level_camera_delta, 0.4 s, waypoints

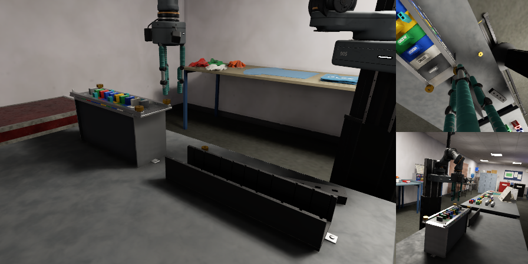R -85 166 811, 1 100 1, 48 -1 87, 42. Base. Camera 408, 1 36 93, 100 -2 0

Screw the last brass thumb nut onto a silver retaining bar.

R542499509503451493499 B500500500
